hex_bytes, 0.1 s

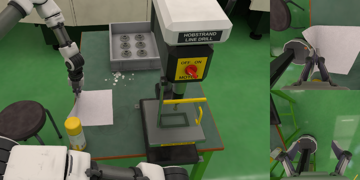R 71 684 187, 0 100 0, 9 0 -100, 96. L -291 931 856, -10 99 0, 99 10 8, 2. Camera 1732, 0 72 69, 100 0 0

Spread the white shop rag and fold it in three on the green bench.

80080180080080080000080687C7EA8B880B7F6FFF
